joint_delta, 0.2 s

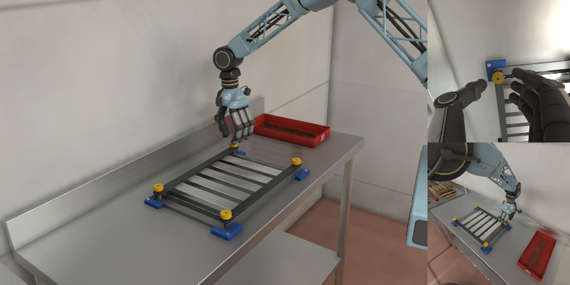R joints 35 48 26 84 -23 56 -163, 784 -237 93, -3 1 -100, -94 33 4, 49, tips 0 -37 176, 30 35 178, 0 36 178, -30 35 178. Torso joints 468. Camera 169 1003 665, 45 -80 -40, -88 -47 -5

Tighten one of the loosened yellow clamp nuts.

R521511533500466506468501t500500500i500500499m500500500r500500500
